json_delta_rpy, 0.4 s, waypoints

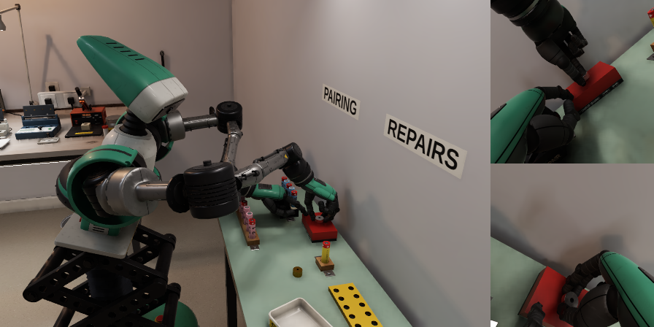R 625 -93 848, 0 -3 -100, 100 2 0, 14, tips 18 30 124, 23 57 125, 6 61 124, -10 40 63, -21 39 56. L 534 -41 814, 40 -3 -91, -91 3 -41, 0, tips 33 -78 95, 30 -111 121, 5 -40 64, -10 -38 59, -22 -38 54. Base. Camera 368 -998 1402, 5 92 -39, 100 -5 -1

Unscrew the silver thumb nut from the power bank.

{"right": {"position": {"x": 0.5, "y": -1.8, "z": -4.7}, "rotation": {"roll": 0.8, "pitch": 1.0, "yaw": 44.0}, "grip": 0.00, "thumb": {"thumb_x": -3.0, "thumb_y": 23.0, "thumb_z": -8.0}, "index": {"index_x": -1.8, "index_y": -9.7, "index_z": -3.8}, "middle": {"middle_x": -0.1, "middle_y": -9.8, "middle_z": -3.9}, "ring": {"ring_x": 0.1, "ring_y": -0.1, "ring_z": -4.0}, "little": {"little_x": 0.3, "little_y": 0.0, "little_z": -3.0}}, "left": {"position": {"x": -0.4, "y": 0.5, "z": -6.3}, "rotation": {"roll": 0.6, "pitch": 1.5, "yaw": 0.0}, "thumb": {"thumb_x": 0.0, "thumb_y": 0.1, "thumb_z": 0.0}, "index": {"index_x": -2.5, "index_y": 13.9, "index_z": 4.0}, "middle": {"middle_x": 0.0, "middle_y": -0.7, "middle_z": -0.2}, "ring": {"ring_x": 0.1, "ring_y": 0.2, "ring_z": 0.2}, "little": {"little_x": 0.2, "little_y": 0.0, "little_z": -0.1}}, "base": {"forward": 0.1, "left": -0.1, "turn_left": 0.0}}
